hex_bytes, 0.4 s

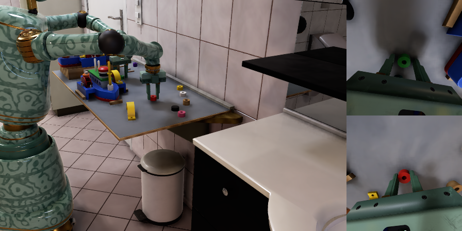R -84 533 1421, 1 100 0, 95 0 31, 29. L -283 543 1760, 0 100 1, -84 0 -54, 50. Base. Camera 1331, 1 40 91, 100 -2 0

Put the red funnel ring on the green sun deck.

A725D95707FA80275CBEF8008008008008008008B7800800800
